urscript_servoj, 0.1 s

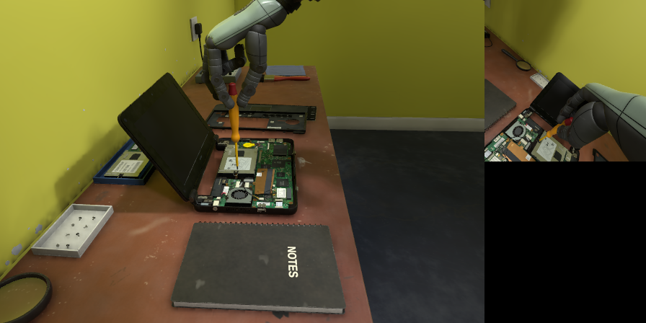R joints -56 4 95 27 -68 -43, 272 471 168, -1 5 -100, -11 99 5, 3, tips 20 45 148, 31 66 149, 8 69 150, -14 52 67. Torso joints 818. Camera -289 379 359, 86 13 -49, 13 -99 -4
servoj([-0.9829, 0.0647, 1.6514, 0.4627, -1.1840, -0.7554])
rq_move(247)
set_thumb([0.020, 0.045, 0.148])
set_index([0.031, 0.066, 0.149])
set_middle([0.008, 0.069, 0.150])
set_ring([-0.014, 0.052, 0.067])
set_torso([0.818])

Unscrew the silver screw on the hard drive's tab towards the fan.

servoj([-1.0516, 0.0137, 1.7077, 0.2765, -1.0768, -0.4457])
rq_move(255)
set_thumb([0.022, 0.062, 0.142])
set_index([0.028, 0.058, 0.146])
set_middle([0.008, 0.057, 0.143])
set_ring([-0.014, 0.051, 0.068])
